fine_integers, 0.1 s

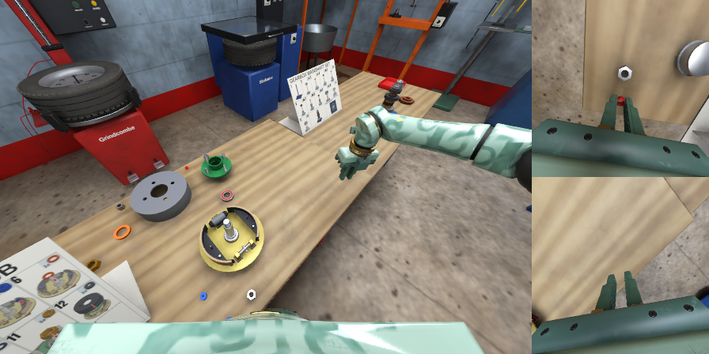R 536 -282 107, 0 0 -100, 16 -99 0, 16. L 220 746 39, 0 1 -100, -75 -66 0, 13. Base. Head 0 50. Camera 132 0 583, 64 0 -77, 0 -100 0
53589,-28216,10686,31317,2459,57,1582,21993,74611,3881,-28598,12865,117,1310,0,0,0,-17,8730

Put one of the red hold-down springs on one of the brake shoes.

53526,-28250,10711,31325,2454,99,1582,22822,70936,7035,-28753,12763,149,0,-5,-6,-4,-15,8727
